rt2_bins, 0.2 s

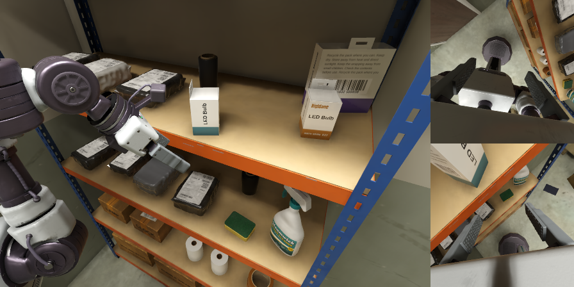R 81 -505 1379, 14 -56 -82, -96 -27 2, 90. L 308 -19 1368, 0 0 -100, 0 -100 0, 104. Camera -292 -492 1686, 76 -22 -62, -29 -96 -2

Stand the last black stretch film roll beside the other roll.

0 142 126 144 136 120 102 35 128 128 128 128 128 128 0
